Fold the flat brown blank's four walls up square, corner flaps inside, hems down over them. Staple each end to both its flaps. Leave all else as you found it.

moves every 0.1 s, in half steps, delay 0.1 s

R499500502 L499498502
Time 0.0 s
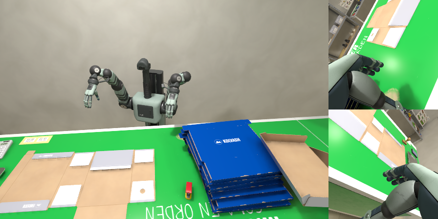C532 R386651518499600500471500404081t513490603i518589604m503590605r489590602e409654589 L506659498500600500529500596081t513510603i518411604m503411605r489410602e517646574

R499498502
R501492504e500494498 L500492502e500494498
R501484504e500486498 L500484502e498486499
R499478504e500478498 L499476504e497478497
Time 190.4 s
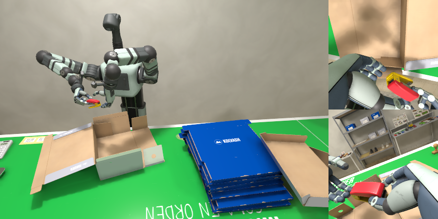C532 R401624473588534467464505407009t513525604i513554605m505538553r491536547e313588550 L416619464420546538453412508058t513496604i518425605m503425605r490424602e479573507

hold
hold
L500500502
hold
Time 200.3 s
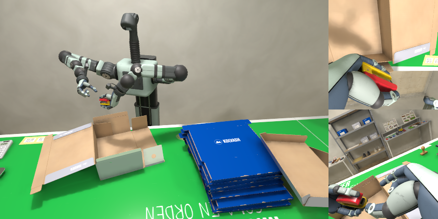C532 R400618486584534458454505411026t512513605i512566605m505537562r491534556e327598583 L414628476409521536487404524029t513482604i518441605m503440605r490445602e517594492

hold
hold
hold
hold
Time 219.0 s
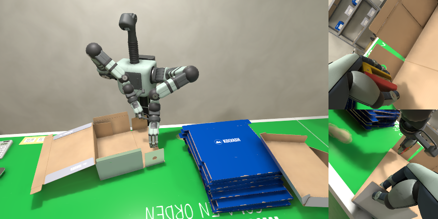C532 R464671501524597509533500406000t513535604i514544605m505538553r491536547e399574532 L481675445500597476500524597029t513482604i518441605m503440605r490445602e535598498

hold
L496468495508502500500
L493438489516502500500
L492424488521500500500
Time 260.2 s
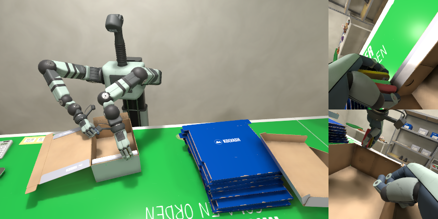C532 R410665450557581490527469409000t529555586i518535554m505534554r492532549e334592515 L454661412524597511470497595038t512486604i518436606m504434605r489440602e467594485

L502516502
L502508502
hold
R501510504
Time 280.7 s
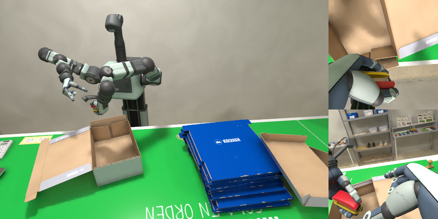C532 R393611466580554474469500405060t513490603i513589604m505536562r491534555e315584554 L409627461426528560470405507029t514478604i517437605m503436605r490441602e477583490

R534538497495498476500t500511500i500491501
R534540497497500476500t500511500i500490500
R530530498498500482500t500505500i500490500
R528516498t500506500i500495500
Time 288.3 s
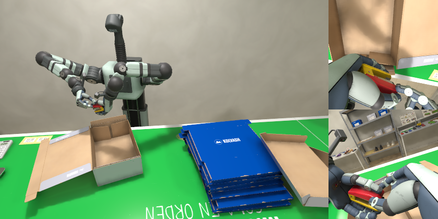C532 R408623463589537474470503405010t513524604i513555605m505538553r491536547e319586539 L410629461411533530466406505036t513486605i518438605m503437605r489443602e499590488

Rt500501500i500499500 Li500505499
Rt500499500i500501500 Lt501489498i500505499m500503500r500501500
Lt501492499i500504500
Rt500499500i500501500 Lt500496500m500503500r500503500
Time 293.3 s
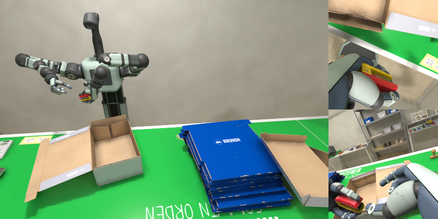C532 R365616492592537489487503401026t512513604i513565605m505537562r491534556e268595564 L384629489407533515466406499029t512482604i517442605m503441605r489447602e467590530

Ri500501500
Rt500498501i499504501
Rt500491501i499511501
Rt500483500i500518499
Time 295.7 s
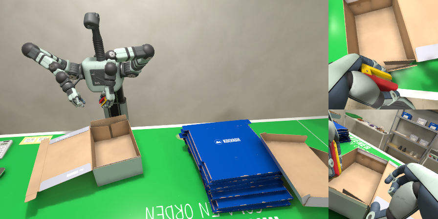C532 R389636480550587498527482405027t513513591i513567591m505536562r492534555e303574541 L412638487440578515446446564028t513482605i517442605m503441605r489447602e474579543

R539528487491476524500t500499500 L536510501483518475500
R537528485493476522500 L534510501483520475500e499486516
R537528485493476520500 L534510501485520475500e501486516
R539530485493474518500r500500499 L534510501485520475500t499490498m500504498
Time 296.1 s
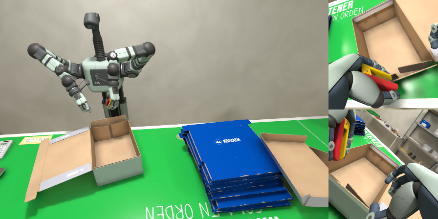C532 R397643477533594500547484413028t513511591i513567591m505537563r492534556e315574535 L420640487457589512449465578028t513482605i517442605m503441605r489447602e475576546

R535528485493476516500 L536510501485518475500
R520516493496484510500 L536510501487518473500
R506504500 L534510501489518474500
L532512503489518474500
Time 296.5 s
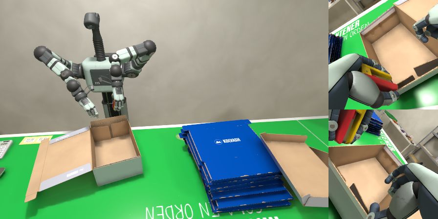C532 R404649473522598501562487423028t513511591i513567591m505537563r492534555e325576530 L429643486476597507456483588028t512482605i517442605m503441605r489447602e476574549

L532510503489518474500
L520504503495512484500
hold
hold
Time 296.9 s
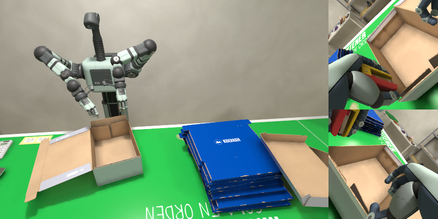C532 R404649474522598501563487423028t513511591i513567591m505537563r492534555e325577530 L436645486493600502466496594028t512482605i517442605m503441605r489447602e477574551

hold
hold
hold
R498498502 L496500502
R496498500 L496500500
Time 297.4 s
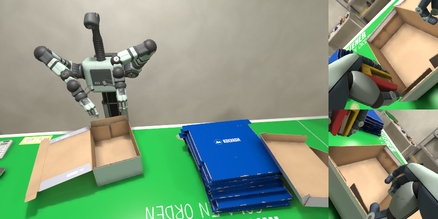C532 R404649473522598501562487423028t513511591i513567591m505537563r492534555e325577530 L436645486493600502466496594028t512482605i517442605m503441605r489447602e477574551

hold
hold
hold
R492512512502502498500
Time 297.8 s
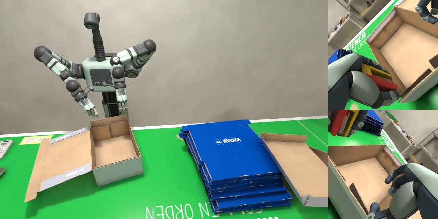C532 R403649473522598501562487423028t513511591i513567591m505537563r492534555e325577530 L436646485493600502466495594028t512482605i517442605m503441605r489447602e477574550

R485528519504502494500
R487538514506500494500
R494542504506500498500e495530478
R498544500506502500500 Lt501490498
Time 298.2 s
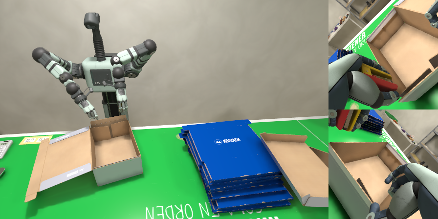C532 R402654476525597504562487422028t513511591i513567591m505537563r492534555e322579529 L436645486493600502466496594028t512482605i517442605m503441605r489447602e477574550

R502544498506502500500
R504538490506500500500
R507532480508500500500
R509530478510500502500
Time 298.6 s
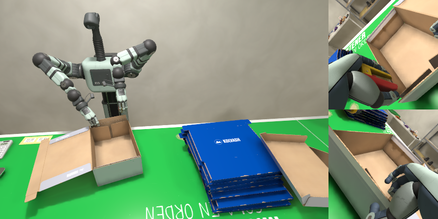C532 R402664473525596509561492421028t513511591i513567591m505537563r492534555e324587523 L436646486493600502466496594028t512482605i517442605m503441605r489447602e477574550

R509526480508500502500
R504516488506500500500
R500504498
hold
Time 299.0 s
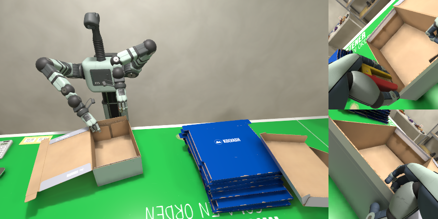C532 R404669470524596515561497421028t513511591i513567591m505537563r492534555e328590521 L436646485493600502466495594028t512482605i517442605m503441605r489447602e477574550

hold
R496500504502500502500t500502500i500499500
R496502504504498504500t500503499i500497499m500500499
R496500506t500501500i500499500
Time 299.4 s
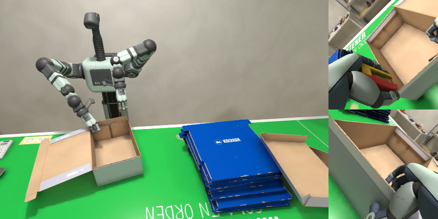C532 R403670470523596516561499421027t513512591i513567591m505537563r492534555e328590521 L436645486493600502466496594028t512482605i517442605m503441605r489447602e477574550

R496500508t501504500i501496500
R494498508i501495500
R494498508
R494498508t500502500i500495500
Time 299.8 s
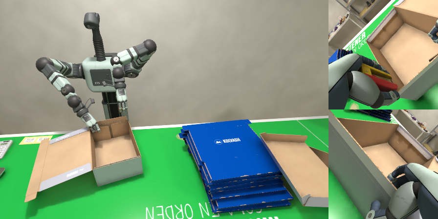C532 R403670471522596517562500421022t514515590i514563591m505537562r492534555e328590521 L436646486493600502466495594028t512482605i517442605m503441605r489447602e477574550

R496498508t500503500i500496501
R496498506t500506500i500496501
R494498506t501509500i501495500
R494498508t501509500i501495500
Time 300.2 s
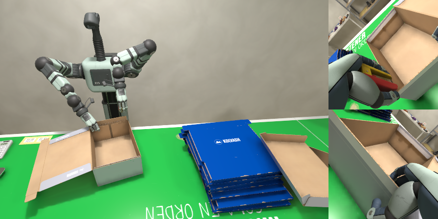C532 R402670472522596517562500421015t514519591i514558592m505537562r492534555e327589521 L436646486493600502466496594028t512482605i517442605m503441605r489447602e477574550

R496500508t501501500i501495500
R496500508t500499500i500495500m500500501
R494500508t500499500i500495500
Rt500502500i500495500
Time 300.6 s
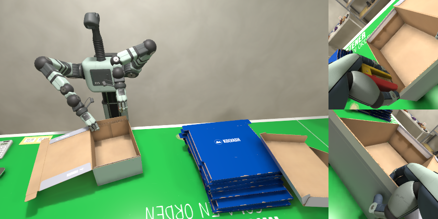C532 R401670473522596517562500421007t515525591i515552592m505537562r492534555e326589522 L436646486493600502466496594028t512482605i517442605m503441605r489447602e477574550

Rt500504500i501495500
Rt500504500i501495500
Rt500504499i501495499
Rt500501499i500498499
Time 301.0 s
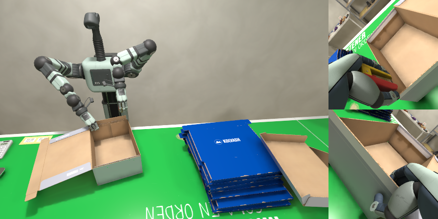C532 R401670473522596517562500421001t514527591i516546592m505537562r492534555e325589522 L436646486493600502466496594028t512482605i517442605m503441605r489447602e477574550

Rt501504498i501496497m500500498r500500499
Rt501508496i501493495m500500497r500500497 L498500504
R498498504500500500500t501509496i501492495 L490510508
Rt501510495i502492495m500500497 L480520511
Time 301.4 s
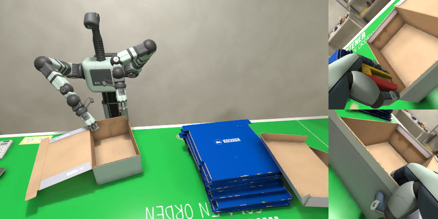C532 R401670473522596517562500421000t515529590i516544591m505537561r492534554e325589522 L436646486493600502466496594028t512482605i517442605m503441605r489447602e477574550

Ri501491495r500500498 L475524513
Rm500500497 L477522513
Rr500500498 L486512509
Rm500500497r500500498
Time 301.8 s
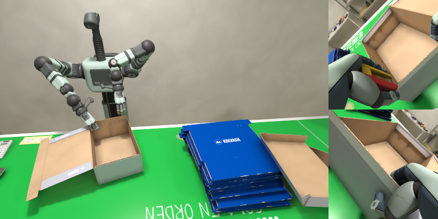C532 R400670473522596517562500421000t515529590i516543591m505537558r492534551e325589522 L432651488493600502466496594028t512482605i517442605m503441605r489447602e474574547

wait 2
R500498502m500500498r500500498
hold
L500498502
hold
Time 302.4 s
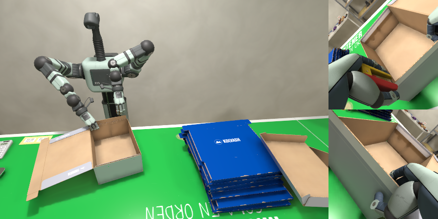C532 R401670473522596517562500421000t515529590i517543592m505537554r492534549e325589522 L431651488493600502466495594028t512482605i517442605m503441605r489447602e474574547

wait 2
Lt501495499i500503499m500502499
Lt500499500i500501500m500501500
Lt500501500i500499500m500499500r500499500
Lm500499500
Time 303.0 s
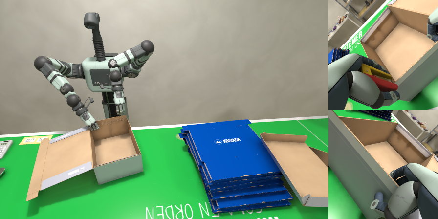C532 R401670473522596517562500421000t516529590i517543592m505537553r492534549e325589522 L431651488493600502466496594030t513483605i517441605m503441605r489447602e474574547

Lt500500499i500499500m500499500r500498500
Lt500499500m500499500r500498500
Lt500502500i500497500m500496500r500495500
Li500497500r500496500
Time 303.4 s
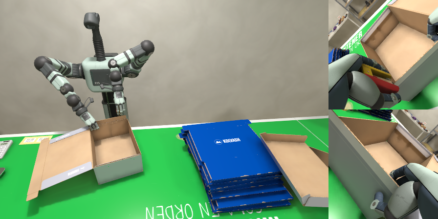C532 R401670473522596517562500421000t516529590i517543592m505537553r492534549e325589522 L431651488493600502466495594036t512487605i517438605m503438605r489445602e474574547

Li500497499m500497499
hold
Lt501496500i500502500m501501500r500498500
Lr501500500
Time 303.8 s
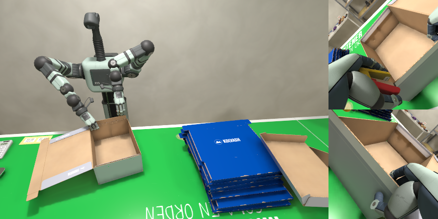C532 R401670473522596517562500421000t516529590i517543592m505537553r492534549e325589522 L431651488493600502466495594044t512490605i517434605m503433605r489441602e474574547

hold
Lr500501500
Lt500497500m500501500
hold
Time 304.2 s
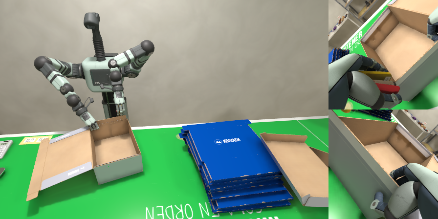C532 R401670473522596517562500421000t516529590i517543592m505537553r492534549e325589522 L431651488493600502466495594041t513488605i517435605m504434605r490441602e474574547

hold
L498502502502500490500
L496506502507498480500
L492506504509498478500e435478485
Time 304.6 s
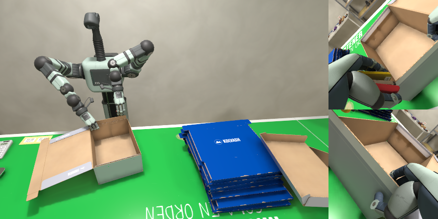C532 R401670473521596517562500421000t516529590i517543592m505537553r492534549e325589522 L432652488496600503466496594040t513487605i517435605m504434605r489441602e472574546

L492504504507498480500e438480490
L496502504502500488500
Rr500501498 L500500502502500496500
Rt500507496i500495497m500500499
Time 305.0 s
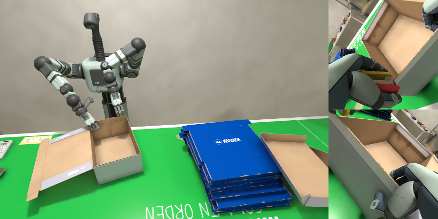C532 R400670473522596517562500421000t516529590i517543592m505537553r492534549e325589522 L431653488510599508464496593040t513487605i517435605m504434605r489441602e461570544

hold
Rr500501499
hold
L498502504
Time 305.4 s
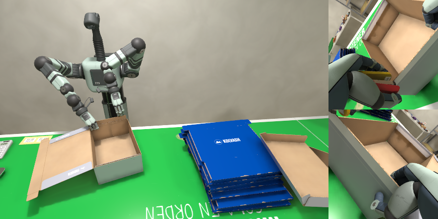C532 R401670473522596517562500421000t515529590i516543591m505538553r492536547e325589522 L431653488510599508464496593040t513487605i517435605m504434605r489441602e461570544

L498506504
L500510502
L500510502
L500510502
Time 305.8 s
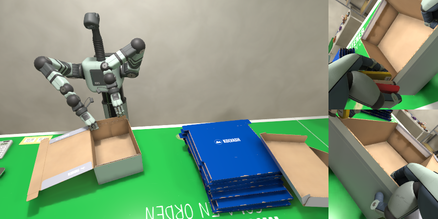C532 R401670473522596517562500421000t515529590i516543591m505538553r492536547e325589522 L431654488510599508464496593040t513487605i517435605m504434605r489441602e461571543

L500510502
L498508502
L498508504
L500510504
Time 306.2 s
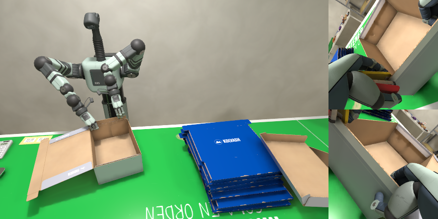C532 R401670473522596517562500421000t515529590i516543591m505538553r492536547e325589522 L431657488510599508464496593040t513487605i517435605m504434605r489441602e460572542

L500510502
L500510502
L500510502
L500510502
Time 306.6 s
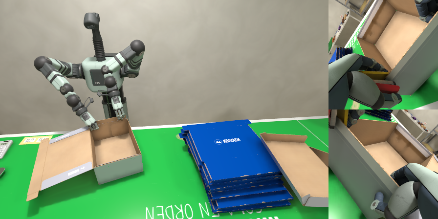C532 R401670473522596517562500421000t515529590i516543591m505538553r492536547e325589522 L431659488510599508464496593040t513487605i517435605m504434605r489441602e460573541

L500510502
L500510502
L500508502
L498508502
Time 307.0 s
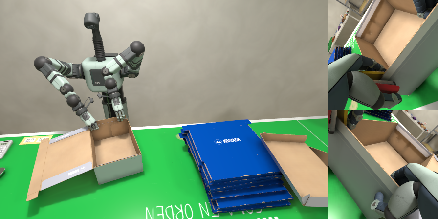C532 R401670473522596517562500421000t515529590i516543591m505538553r492536547e325589522 L431662488510599508464496593040t513487605i517435605m504434605r489441602e460574540

L498510504
L500510504
L500510502
L500510502
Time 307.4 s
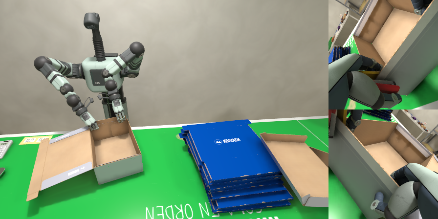C532 R401670473522596517562500421000t515529590i516543591m505538553r492536547e325589522 L431665488510599508464496593040t513487605i517435605m504434605r489441602e459575538

Rt500508496i501494497 L500508502
hold
hold
Rt500509495 Lt499496500i500503500m500502500
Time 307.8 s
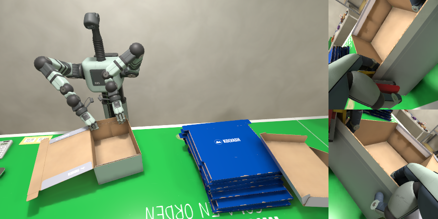C532 R401670473522596517562500421000t515529590i516543592m505538553r492536547e325589522 L431666488510599508464496593040t513487605i517435605m504434605r489441602e459576538

Ri501494496 Lt500484497i500510499m500505499
Lt502469491i500518496m500509498
Ri501493496 Lt504459482i500524492m500512496
Rt500510495 Lt504463483m500511496
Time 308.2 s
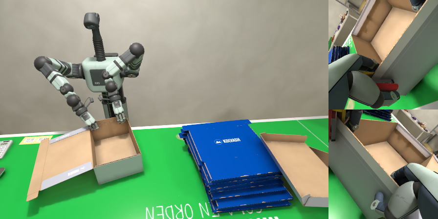C532 R401670473522596517562500421000t515529590i516543591m505538553r492536547e325589522 L431666488510599508464496593032t513482604i518438605m504437605r489441602e459576538

Ri501492495 L498498502t504461482i499526491m500515496r500502500
Rt499511494 Lr500503500
L498498502500500500500r500503500
hold
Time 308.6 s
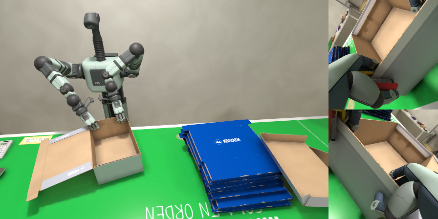C532 R401670473522596517562500421000t515529591i516543592m505538552r492536547e325589522 L431666488510599508464496593029t513481604i518439605m503438605r490443602e459576538

Rt501509495i502494496
Rt500504498i500497498
Rt499500500i499500500
Rt499499500i498500500
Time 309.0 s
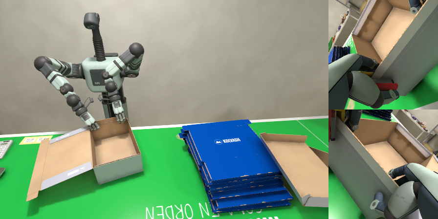C532 R400670473522596517562500421000t516528591i518543592m505538553r492536547e325589522 L431666488510599508464496593029t513481604i518440605m503439605r490444602e459576538

Rt500499500i500501500
Rt500499500i500502500
Rt500498500i499503500
Rt500494500i499507500m500500502r500499502
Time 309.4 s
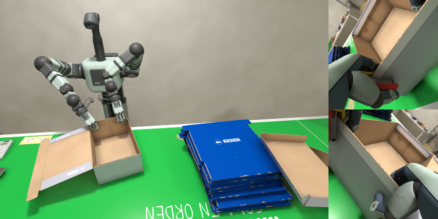C532 R401670473522596517562500421002t515527591i516544592m505538553r492536547e325589522 L431666488510599508464496593029t513481604i518440605m503439605r490444602e459576538

Rt499491500i498512500m500499505r500499504
Rt499492501i499511500m500498507r500498504
Rt499497500m500499507r500499505
Rm500500505r500499505
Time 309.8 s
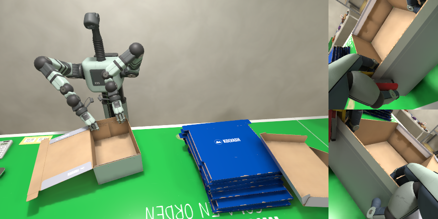C532 R401670473522596517562500421016t514518591i514556592m505536558r492534551e325589522 L431666488510599508464496593029t513481604i518440605m503439605r490444602e459576538

R498496502t500502499
R498472502m500500503
R496440502
R496422502t500501500m500500501
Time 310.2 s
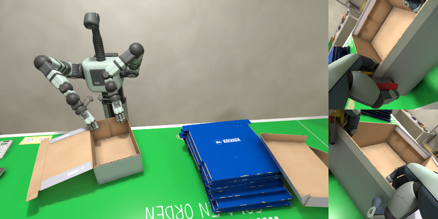C532 R400664473522596517562500421015t514520590i514558592m505536563r492534555e325585524 L431666488510599508464496593029t513481604i518440605m503439605r490444602e459576538

R496422502m500500499
R496446502
hold
L500500502
